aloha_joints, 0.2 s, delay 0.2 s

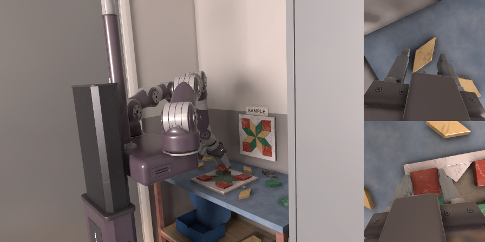R joints -38 56 15 89 75 -19 -41, 508 70 56, 51 0 -86, 0 -100 0, 53. L joints 22 73 -2 75 -124 -29 75, 606 312 45, 39 -27 -88, -57 -82 0, 56. Torso joints 760. Base. Camera -479 -927 527, 59 79 -16, 79 -61 -8
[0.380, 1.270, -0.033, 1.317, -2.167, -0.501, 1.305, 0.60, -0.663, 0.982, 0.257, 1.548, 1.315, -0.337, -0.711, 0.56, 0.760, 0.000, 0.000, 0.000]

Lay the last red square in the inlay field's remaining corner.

[0.371, 1.295, -0.036, 1.292, -2.167, -0.498, 1.314, 0.60, -0.657, 0.987, 0.273, 1.535, 1.288, -0.329, -0.684, 0.46, 0.760, 0.000, 0.000, 0.000]
